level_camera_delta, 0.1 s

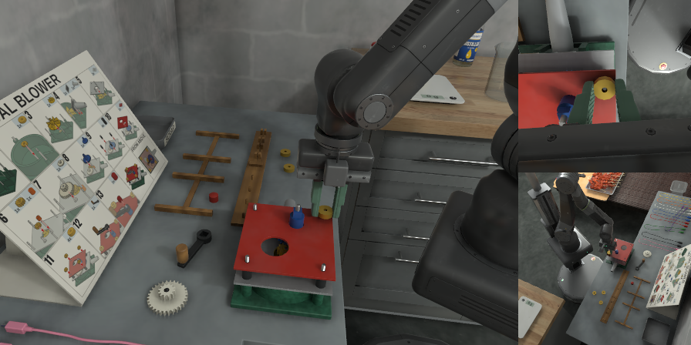R 126 411 512, 0 100 0, 100 0 -7, 24. Base. Camera 514, 2 55 83, 100 -3 0

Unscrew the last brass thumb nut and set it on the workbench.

R500500500500443500476 B500500500
